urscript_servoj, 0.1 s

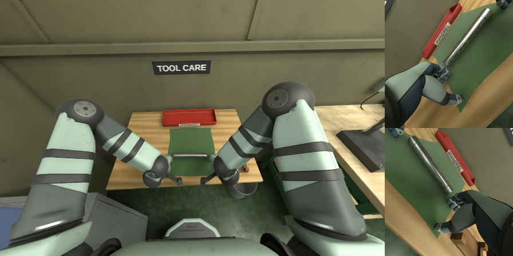R joints 118 2 34 135 49 48 27, 396 -107 14, 5 0 -100, 100 8 5, 53, tips 12 7 105, 18 72 106, 3 72 106, -11 72 102. L joints 109 12 47 134 65 49 26, 397 103 14, 5 0 -100, -100 6 -5, 53, tips 12 -6 105, 18 -72 106, 4 -71 105, -10 -72 102. Torso joints 797. Base. Camera 132 -2 626, 64 -2 -77, -3 -100 0
servoj([2.0546, 0.0358, 0.6003, 2.3613, 0.8539, 0.8341, 0.4709]) # right
rq_move(89) # right
set_thumb([0.012, 0.007, 0.105]) # right
set_index([0.018, 0.072, 0.106]) # right
set_middle([0.003, 0.072, 0.106]) # right
set_ring([-0.011, 0.072, 0.102]) # right
servoj([1.8967, 0.2087, 0.8129, 2.3435, 1.1346, 0.8498, 0.4545]) # left
rq_move(89) # left
set_thumb([0.012, -0.006, 0.105]) # left
set_index([0.018, -0.072, 0.106]) # left
set_middle([0.004, -0.071, 0.105]) # left
set_ring([-0.010, -0.072, 0.102]) # left
set_torso([0.797])
set_base([0.000, 0.000, 0.0000])

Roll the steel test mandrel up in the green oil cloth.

servoj([2.0387, 0.0375, 0.5923, 2.3472, 0.8429, 0.8412, 0.4542]) # right
rq_move(88) # right
set_thumb([0.012, 0.006, 0.105]) # right
servoj([1.8731, 0.2096, 0.8009, 2.3221, 1.1166, 0.8676, 0.4297]) # left
rq_move(90) # left
set_thumb([0.012, -0.007, 0.105]) # left
set_middle([0.003, -0.071, 0.105]) # left
set_base([0.000, 0.000, -0.0001])
